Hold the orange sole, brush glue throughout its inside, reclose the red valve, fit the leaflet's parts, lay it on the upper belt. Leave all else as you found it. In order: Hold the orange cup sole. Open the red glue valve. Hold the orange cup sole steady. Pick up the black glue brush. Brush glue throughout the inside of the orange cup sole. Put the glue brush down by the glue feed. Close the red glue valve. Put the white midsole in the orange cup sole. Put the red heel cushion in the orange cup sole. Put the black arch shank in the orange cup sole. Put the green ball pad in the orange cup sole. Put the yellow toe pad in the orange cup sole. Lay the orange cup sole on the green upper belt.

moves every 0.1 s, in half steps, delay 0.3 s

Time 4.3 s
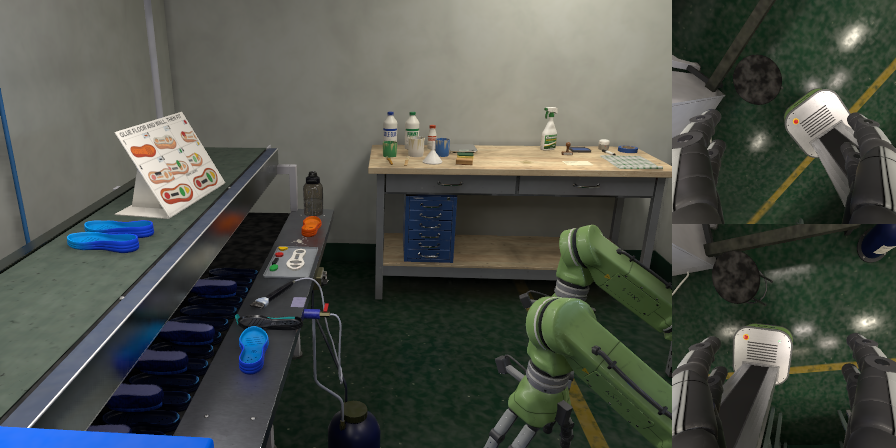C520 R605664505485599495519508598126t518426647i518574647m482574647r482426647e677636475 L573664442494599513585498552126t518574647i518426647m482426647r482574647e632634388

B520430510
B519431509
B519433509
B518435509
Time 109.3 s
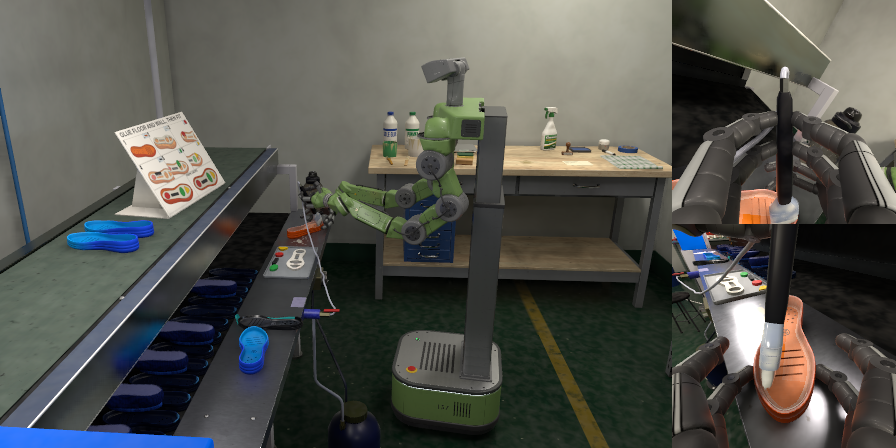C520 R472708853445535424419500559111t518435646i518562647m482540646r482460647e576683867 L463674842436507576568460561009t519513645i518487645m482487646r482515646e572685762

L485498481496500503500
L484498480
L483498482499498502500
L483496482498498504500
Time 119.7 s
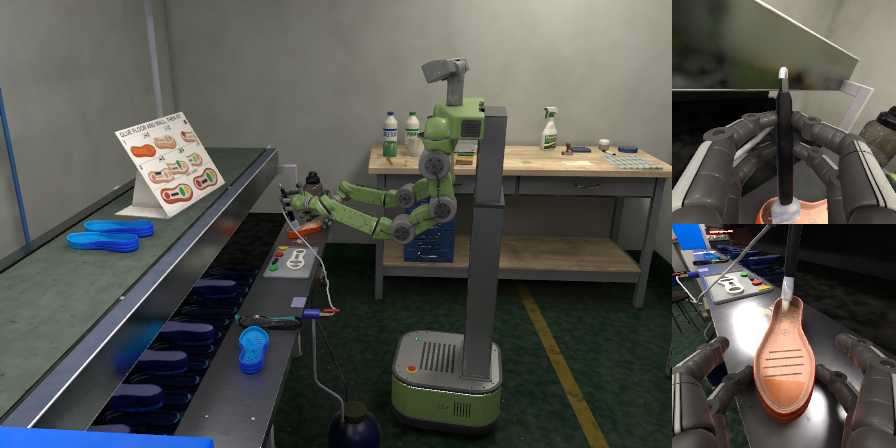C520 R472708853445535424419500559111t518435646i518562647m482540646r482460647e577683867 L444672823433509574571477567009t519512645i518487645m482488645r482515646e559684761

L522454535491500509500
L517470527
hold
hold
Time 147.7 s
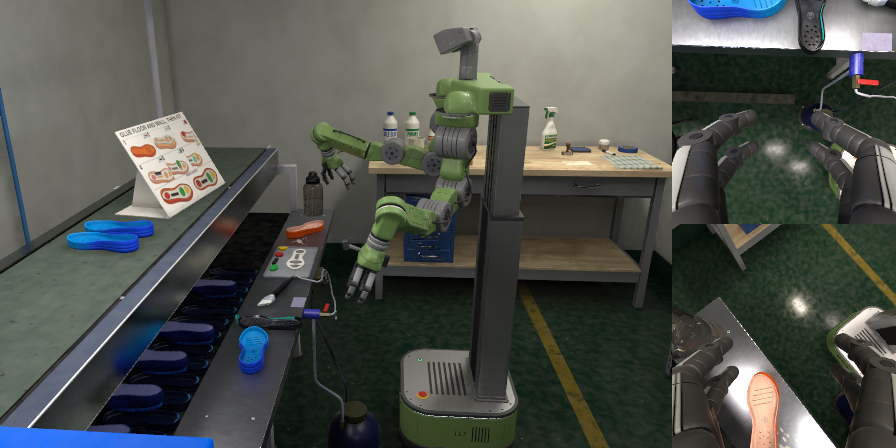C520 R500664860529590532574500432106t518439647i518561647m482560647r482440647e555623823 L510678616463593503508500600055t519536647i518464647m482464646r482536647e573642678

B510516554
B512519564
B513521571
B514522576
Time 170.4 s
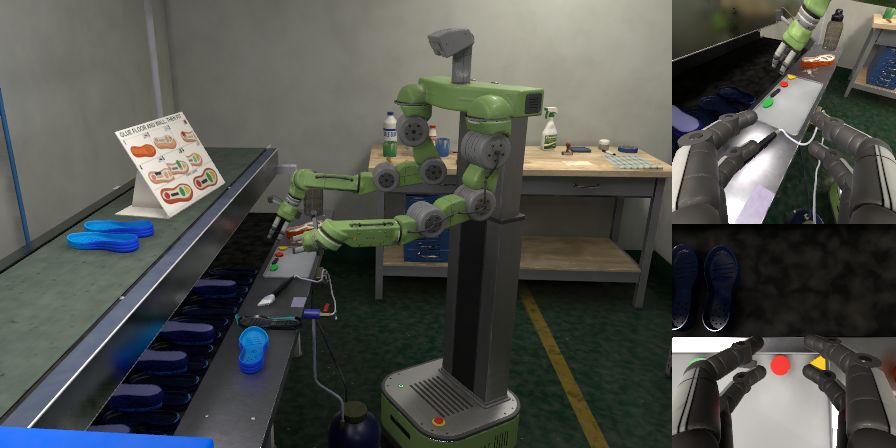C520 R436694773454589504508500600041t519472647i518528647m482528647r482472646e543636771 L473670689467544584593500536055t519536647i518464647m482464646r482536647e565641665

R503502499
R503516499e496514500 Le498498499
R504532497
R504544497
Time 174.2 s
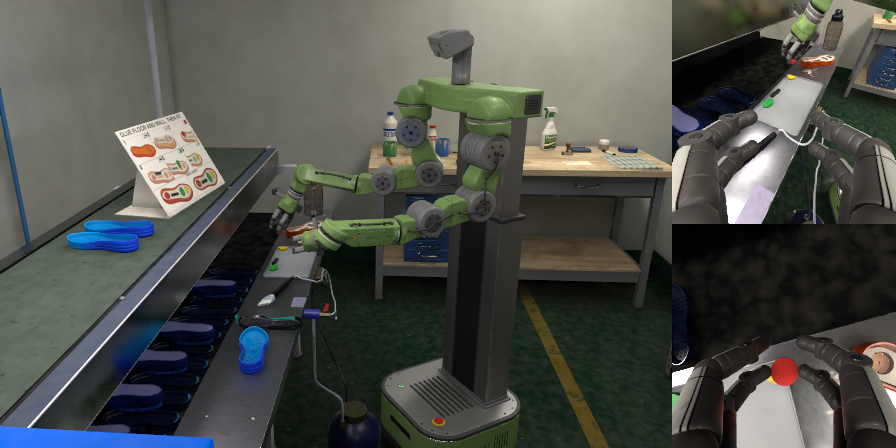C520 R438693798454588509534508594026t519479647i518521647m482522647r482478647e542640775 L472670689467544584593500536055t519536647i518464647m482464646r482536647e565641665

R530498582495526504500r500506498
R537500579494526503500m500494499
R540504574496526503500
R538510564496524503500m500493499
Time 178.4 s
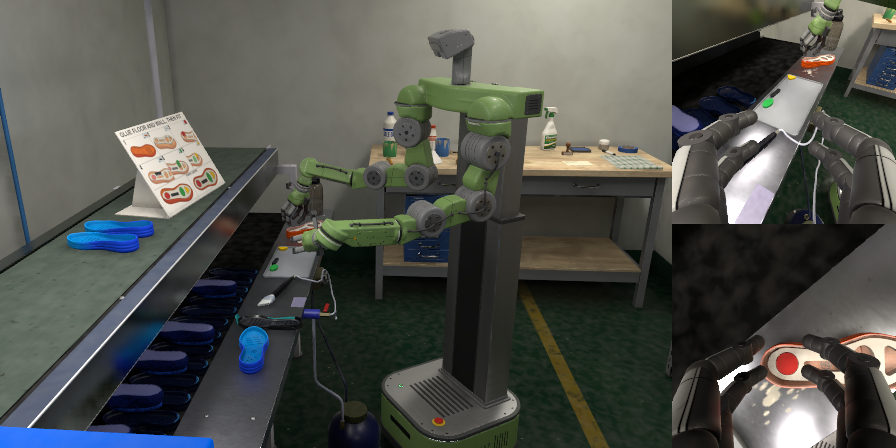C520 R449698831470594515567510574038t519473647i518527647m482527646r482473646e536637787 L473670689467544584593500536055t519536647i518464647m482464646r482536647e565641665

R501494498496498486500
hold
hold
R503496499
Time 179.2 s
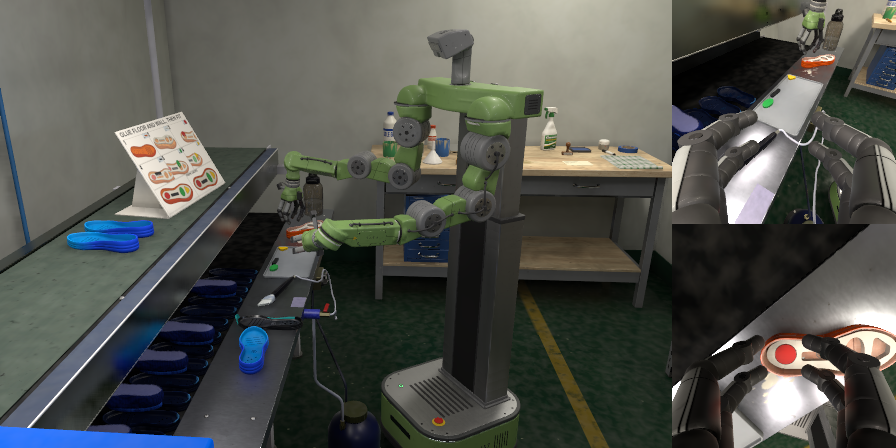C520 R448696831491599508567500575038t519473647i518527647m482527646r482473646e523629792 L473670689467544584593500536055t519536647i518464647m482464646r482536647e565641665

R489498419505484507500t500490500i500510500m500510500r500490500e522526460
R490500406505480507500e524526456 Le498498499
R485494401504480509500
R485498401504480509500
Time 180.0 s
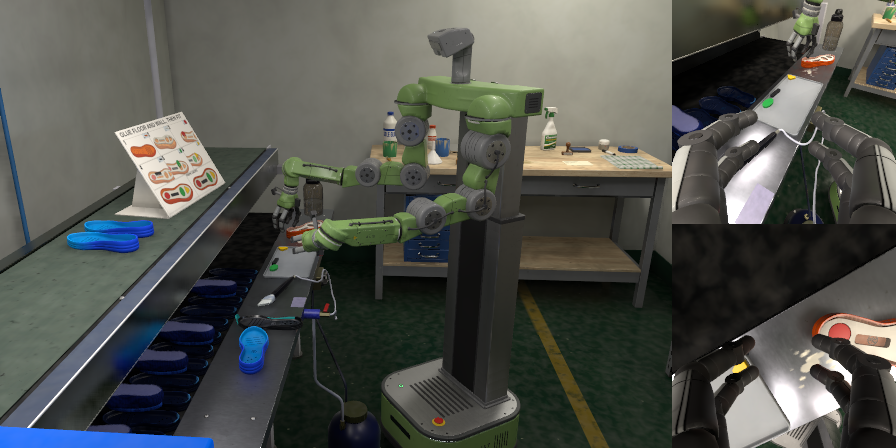C520 R443696806482598511553501585059t519463647i518537647m482537646r482463646e530634780 L473670689467543584593500536055t519536647i518464647m482464646r482536647e565639665

R485498401504480509500
R485498401504480509500
R485498403504480509500
R485498406501480510500
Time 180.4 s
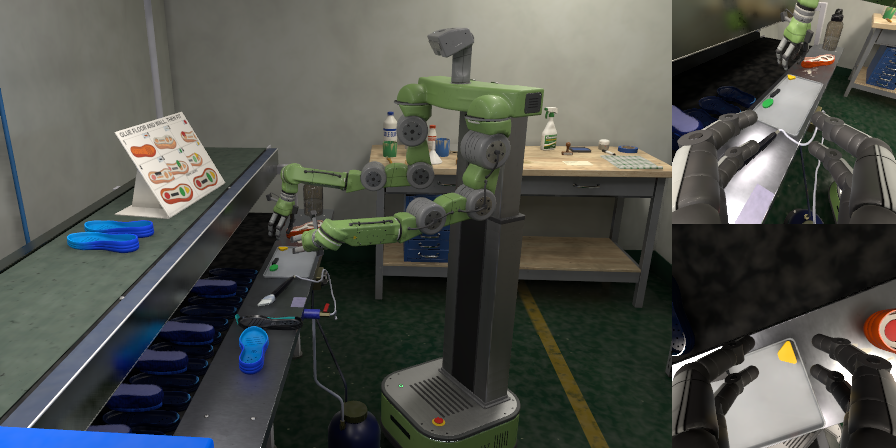C520 R439696786474596510540501592059t519463647i518537647m482537646r482463646e533636773 L472670689467544584593500536055t519536647i518464647m482464646r482536647e565639665

R488498418502484508500
R492498439502488505500
R496498466500492504500
hold
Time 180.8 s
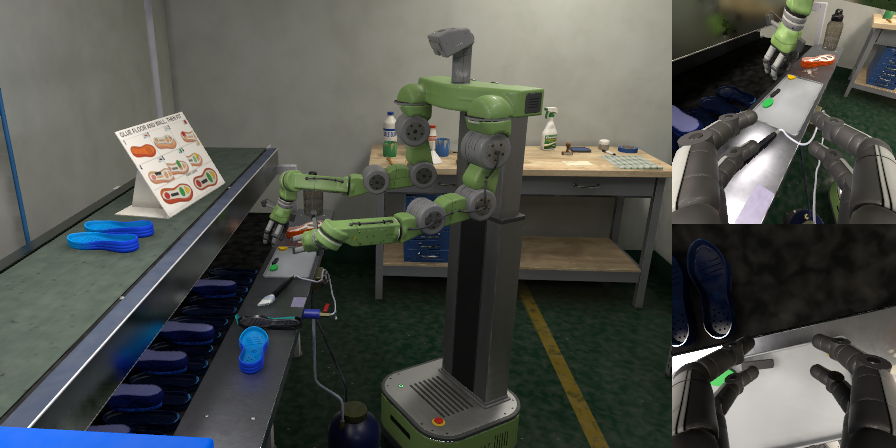C520 R435696765467594509527500596059t519462647i518537647m482537646r482463646e533637767 L473670689467544584593500536055t519536647i518464647m482464646r482536647e565639665

hold
R504498502
hold
hold
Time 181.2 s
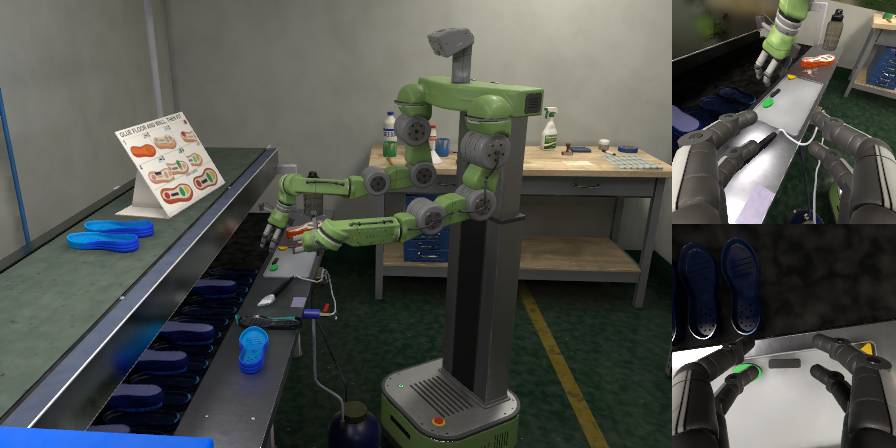C520 R434696757463593508521500598059t519462647i518537647m482537646r482463646e533638765 L473670689467544584593500536055t519536647i518464647m482464646r482536647e565639665

R503516499
R504534497
R505546498
R504546497
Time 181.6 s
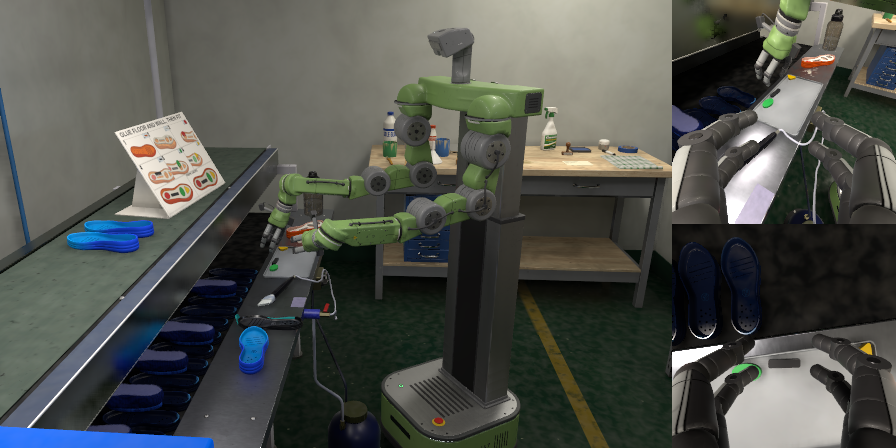C520 R434696757463593507521500598059t519462647i518537647m482537646r482463646e533638765 L473670689467544584593500536055t519536647i518464647m482464646r482536647e565639665

R503538499
R503526499
R502516501500500500500
R502514501
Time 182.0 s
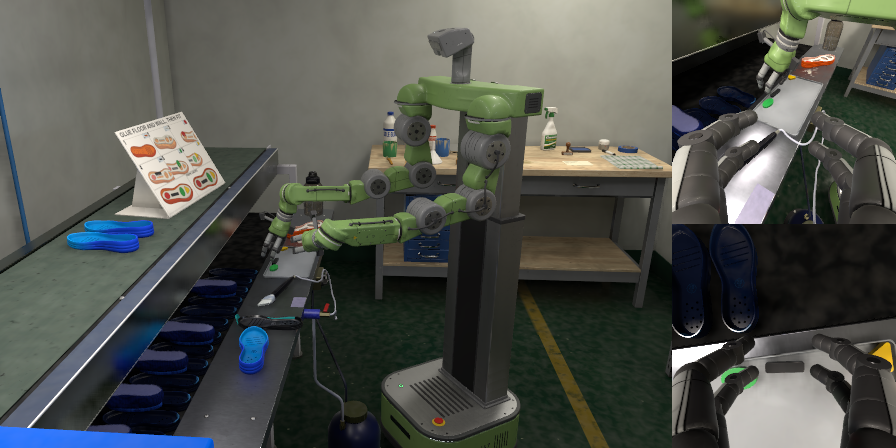C520 R434706757464593508521500598059t519462647i518537647m482537646r482463646e533641765 L473670689467544584593500536055t519536647i518464647m482464646r482536647e565639665

hold
R503502499
hold
Rr500499501
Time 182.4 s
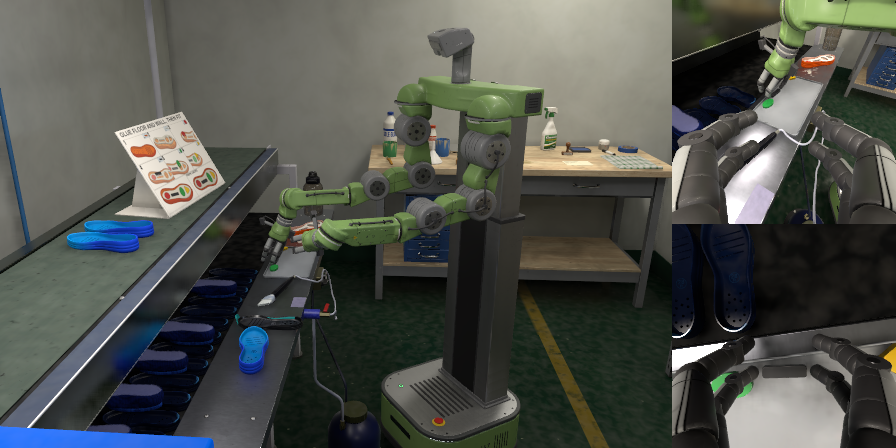C520 R434709757464593508521500598059t519462647i518537647m482537646r482463646e533642765 L473670689467544584593500536055t519536647i518464647m482464646r482536647e565639665

Rt500503500i500497500m500498501r500502501
Rt500505500i500495500m500495501r500505501
Rt500505500m500495500r500505500
Rt500505500i500495500m500495500r500505500
Rt500502500i500498500m500497500
Rt500503499i500495499m500495499r500505499
Rt500503499i500495499m500494499r500506499
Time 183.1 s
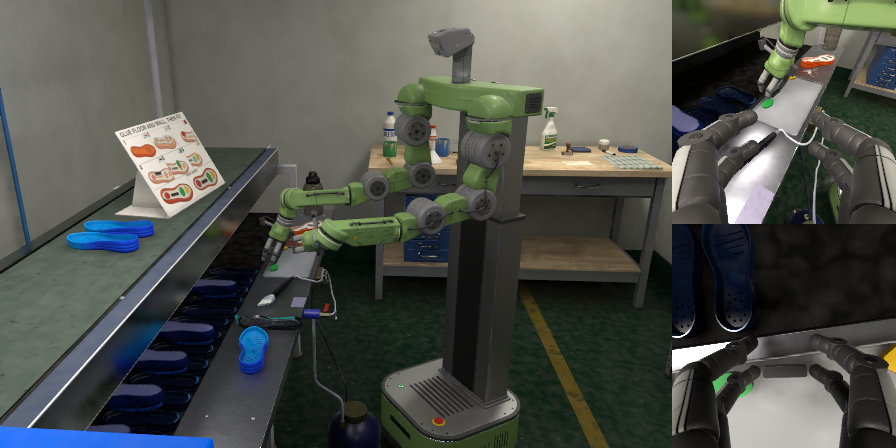C520 R434709756464593508521500598051t519467647i518533647m482535647r482466647e533642765 L473670689467543584593500536055t519536647i518464647m482464646r482536647e565639665

hold
Rt500499500i500502500m500497500r500502500
Rt500498501i500503501
hold
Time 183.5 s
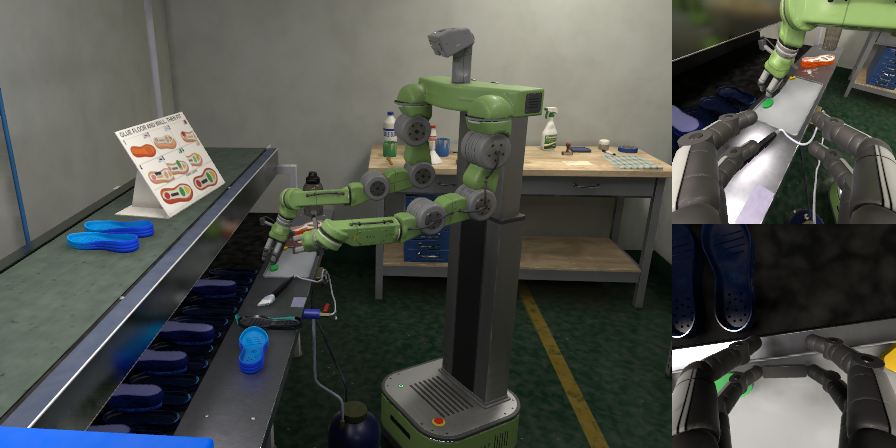C520 R434709756464593508521500598043t519470646i518529646m482533646r482468646e533642765 L473670689467543584593500536055t519536647i518464647m482464646r482536647e565639665

R502498501m500496500r500503500
R502478501
R502456501m500496500r500504500
R503436504m500495500
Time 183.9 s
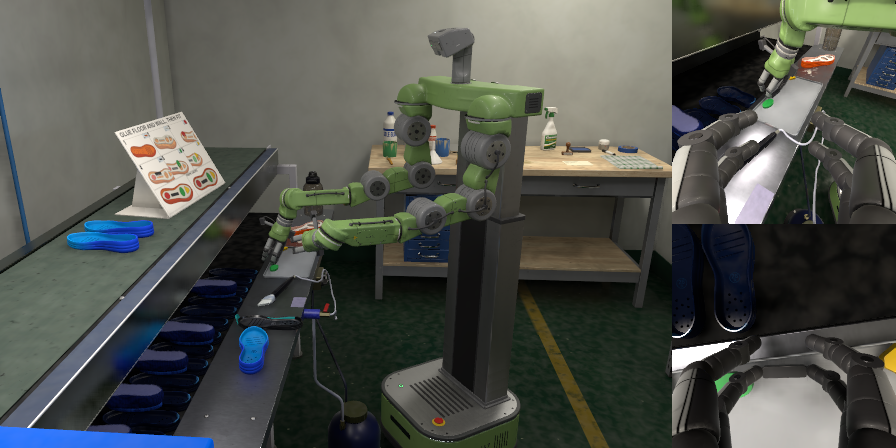C520 R434709757464593508521500598045t519469647i518530647m482533646r482468646e533642765 L473670689467543584593500536055t519536647i518464647m482464646r482536647e565639665

R508434511500502500500r500505500
R511444534500506500500
R519462558500512500500m500495500
R522478576500514500500r500506499
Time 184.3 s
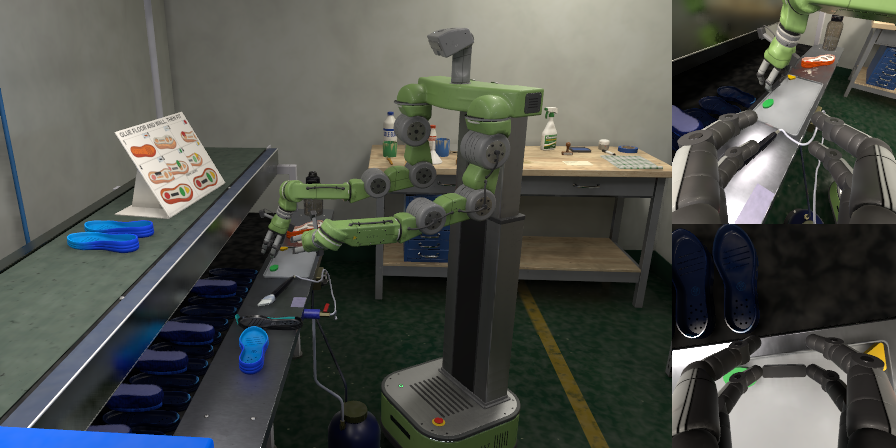C520 R434700757463593508521500598046t519469647i518531647m482532647r482467647e533640765 L472670689467544584593500536055t519536647i518464647m482464646r482536647e565639665

R524492586501516498500m500494499
R526498590501516498500r500506499
R526498590502516501500r500507499
R527498588502516501500
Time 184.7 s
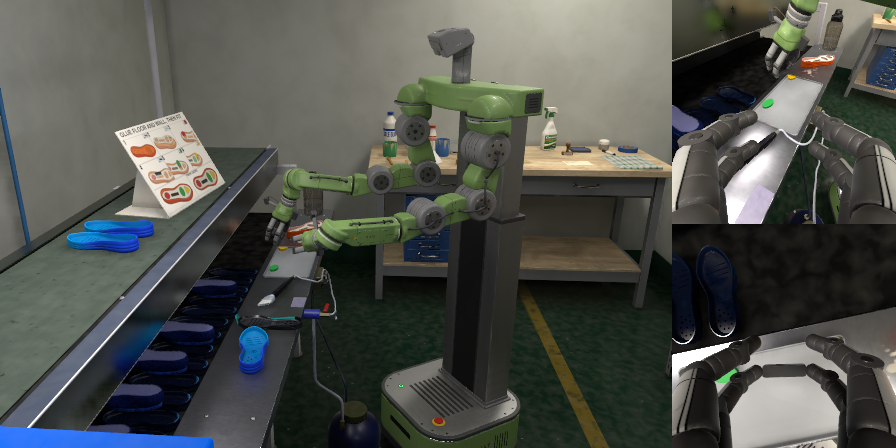C520 R438693770464593510528501596046t519469647i518531647m482532648r482468647e537637768 L473670689467543584593500536055t519536647i518464647m482464646r482536647e565639665

R527498588500516500500m500493498
R527500588501516498500r500507498
R526500590503516499500r500508498
R526498590502516501500m500493498
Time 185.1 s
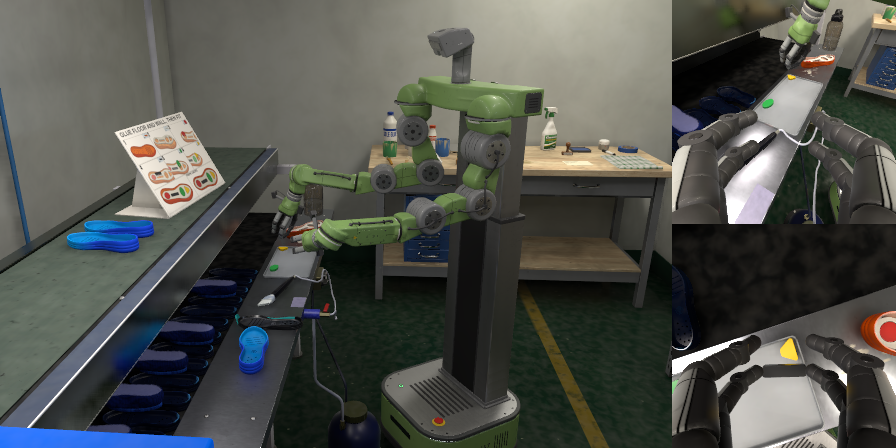C520 R443693788465593514539500592046t519469647i518531647m482532647r482468647e541638772 L473670689467543584593500536055t519536647i518464647m482464646r482536647e565639665

R527498588500516500500
R527498588500516500500m500492498
R527498588502518501500r500508498
R529498589502518501500
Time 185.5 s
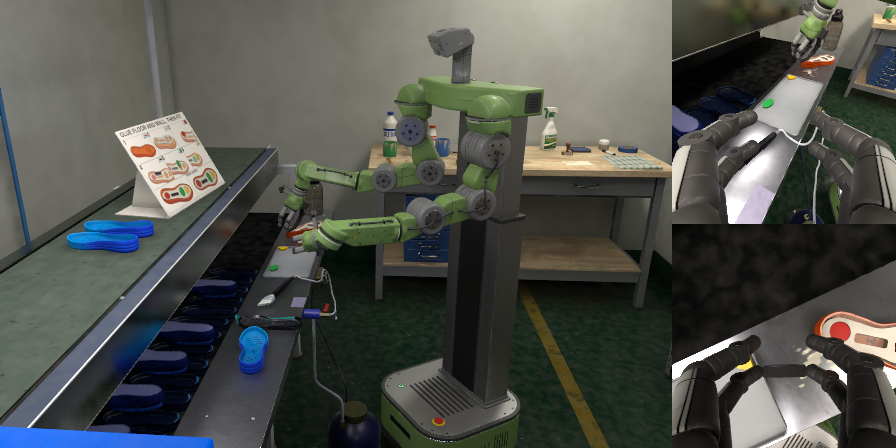C520 R448693807467593518549501587046t519469647i518531647m482532647r482468647e543638776 L472670689467544584593500536055t519536647i518464647m482464646r482536647e565639665

R528498586503516499500m500491498r500509498
R528500583503514499500
R526508578500514500500
R519520553500510500500
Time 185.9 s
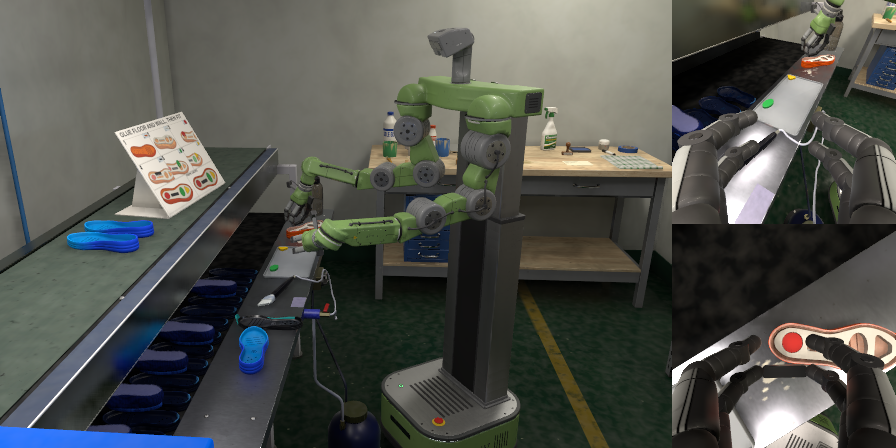C520 R454693826470593522559501580046t519469647i518531647m482532646r482468647e543638780 L473670689467544584593500536055t519536647i518464647m482464646r482536647e565639665

R511532526502506501500
R506538506m500490499r500510499
R503530499
R501516498
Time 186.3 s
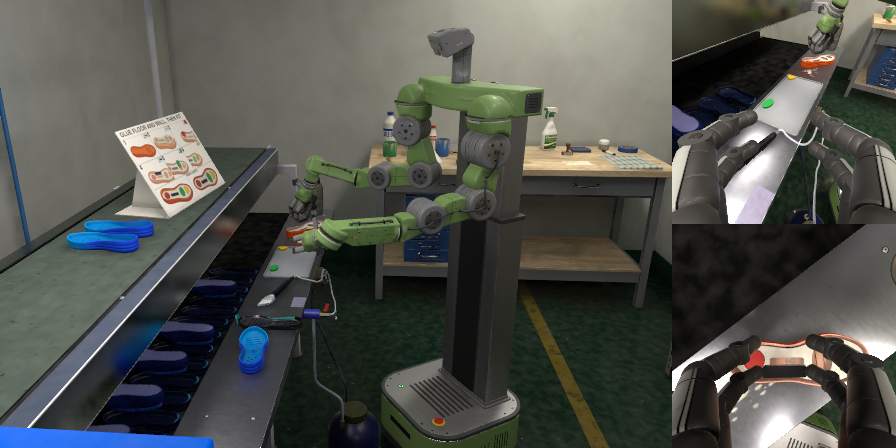C520 R458697839472593524566500575046t519469647i518531647m482532646r482468647e542638785 L473670689467544584593500536055t519536647i518464647m482464646r482536647e565639665

Rm500490498r500510498
hold
R503498499m500489498
Rr500511498
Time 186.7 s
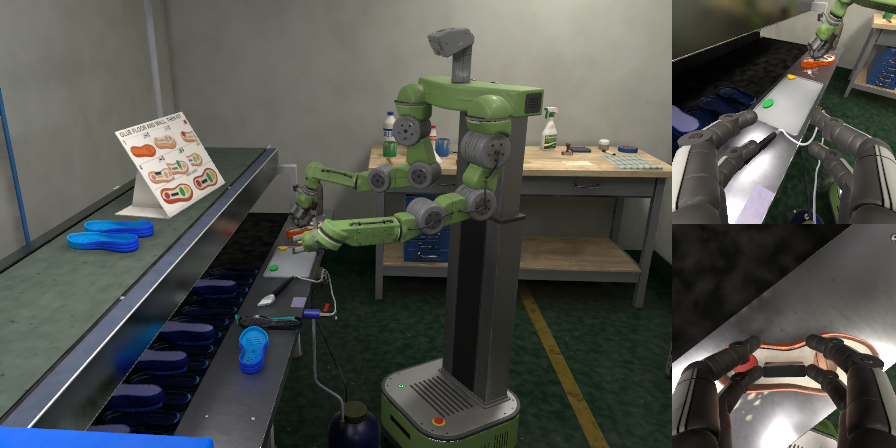C520 R458702840472593525566500575046t519469647i518531647m482532647r482468647e542641785 L472670689467544584593500536055t519536647i518464647m482464646r482536647e565639665

R501498503r500511497 B500501500
R497498505m500489497 B500504500
R494498511 B499507500
R493496512r500511497 B499509500
R491494516 B499511500
R489498519m500488498 B499513500
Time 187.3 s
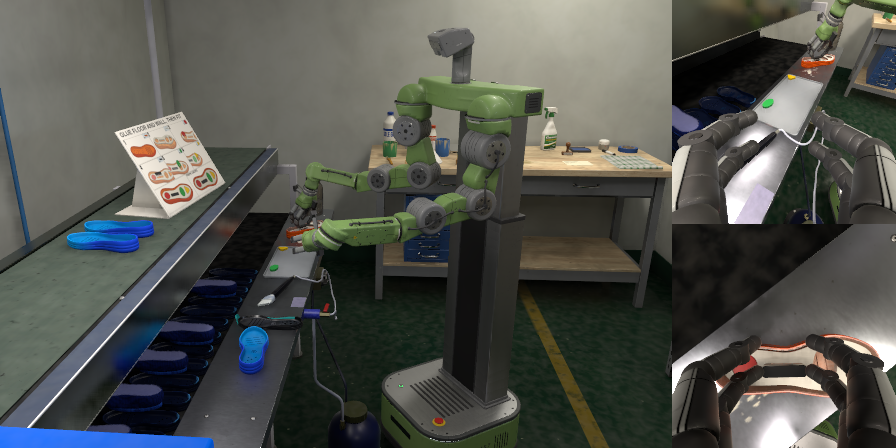C520 R457703840472593525566500575046t519469647i518531647m482532647r482469647e542641785 L473670689467544584593500536055t519536647i518464647m482464646r482536647e565639664

R487498525 B498515500
R487498525r500512498 B498516500
R486496526 B498516500
R487496525 B499515500
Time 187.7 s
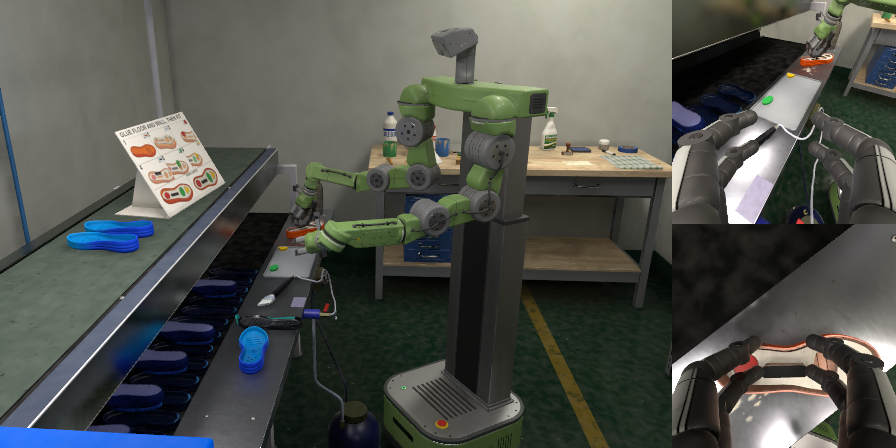C520 R457702840472593525566500575046t519469647i518531647m482531647r482469646e541640784 L475670685467544584593500536055t519536647i518464647m482464646r482536647e568639660

R488498523m500487497 B499514500
R489498521 B499513500
R489498519 B499512500
R491496516r500513497 B499510500
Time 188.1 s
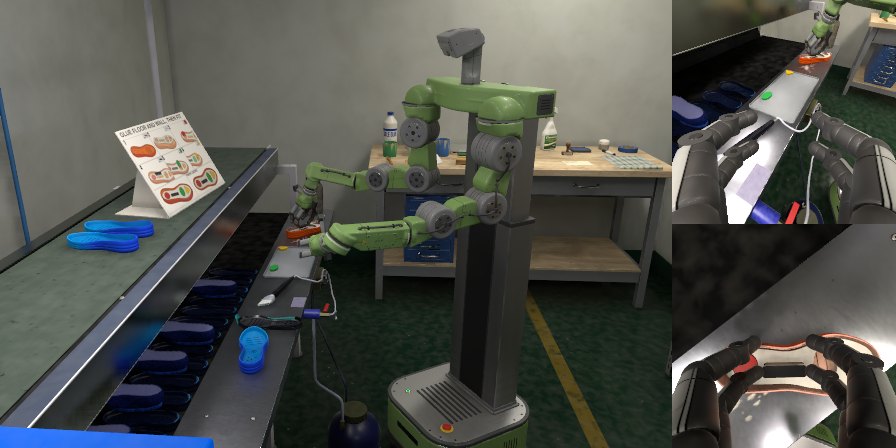C520 R458702840472593525566500575046t519469647i518531647m482531647r482469647e540639782 L479670679467543584593500536055t519536647i518464647m482464646r482536647e571639655

R495498509 B499507500
R499496506m500487497 B499504500
hold
hold
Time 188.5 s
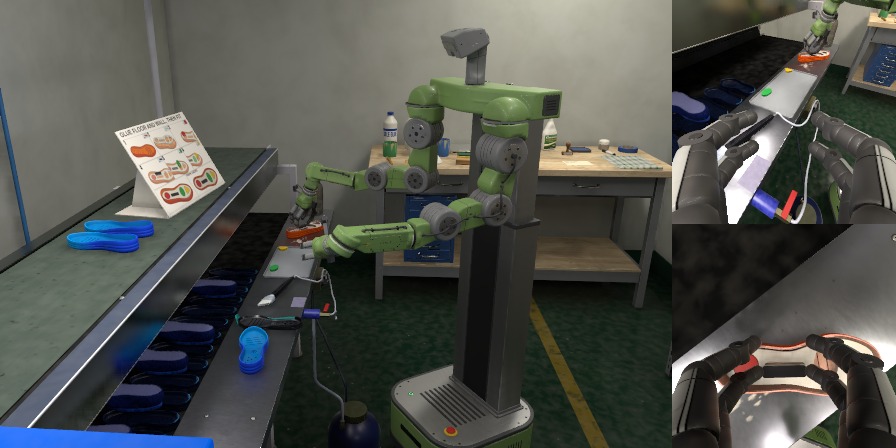C520 R458702840472593525566500575046t519469647i518531647m482531647r482469647e539638781 L481670675467544584593500536055t519536647i518464647m482464646r482536647e574639651

hold
R501498498m500486497r500514497
hold
hold
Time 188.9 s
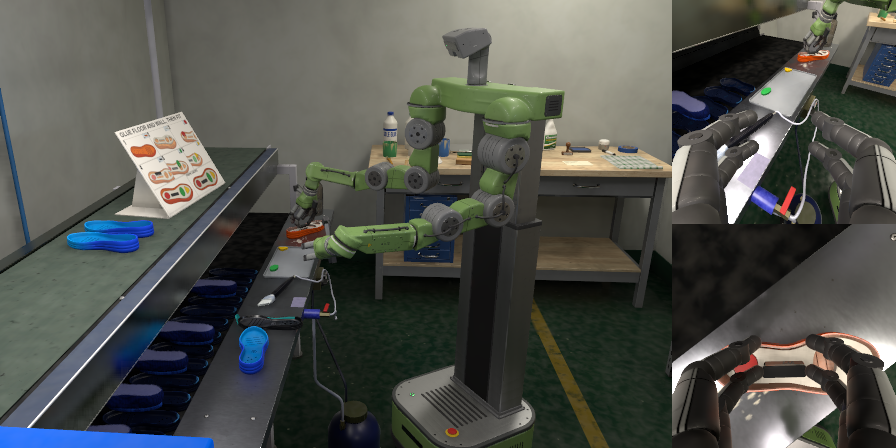C520 R458702840472593525566500575046t519469647i518531647m482531647r482469647e539638781 L482670674467544584593500536055t519536647i518464647m482464646r482536647e575639650

hold
hold
R504500497504500505500
R505500496510500510500
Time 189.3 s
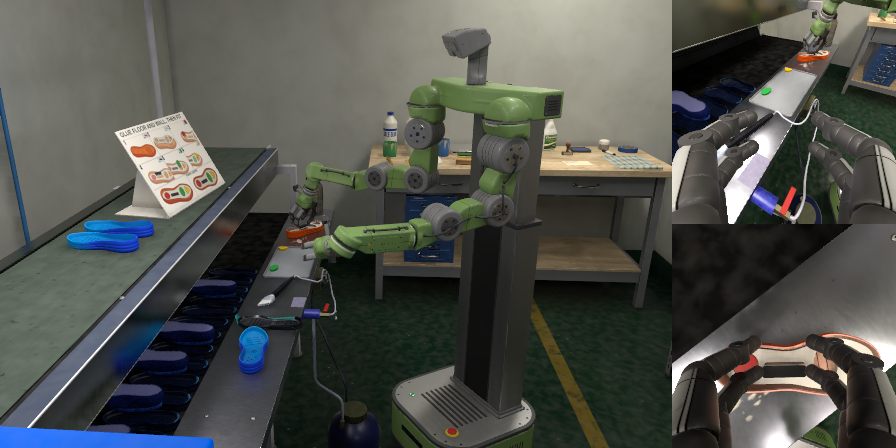C520 R458702840472593525566500575046t519469647i518531647m482531647r482469647e539638781 L482670674467544584593500536055t519536647i518464647m482464646r482536647e575639650

R507500495516500518500r500515497
R507498495520502522500
R511502492522502523500m500485497
R510500494522500523500
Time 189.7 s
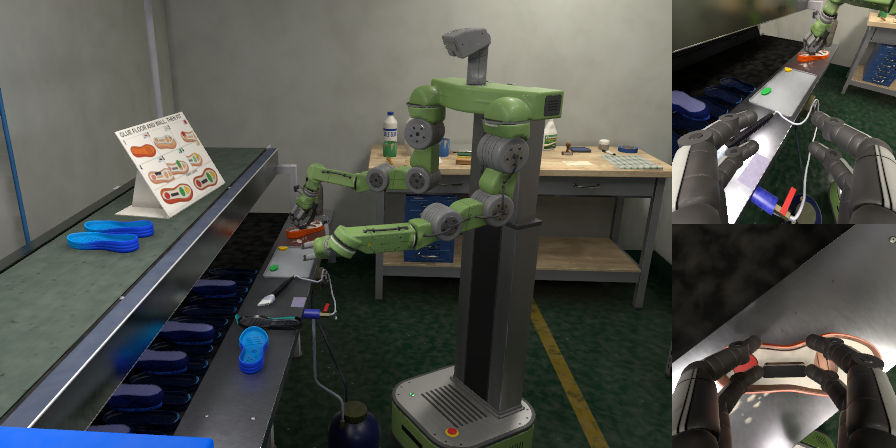C520 R458703840469591528566500575046t519469647i518531647m482531647r482469647e542639779 L482670674467544584593500536055t519536647i518464647m482464646r482536647e575639650

R507502495516500520500
R506500497512500516500
R504500497507500508500
hold
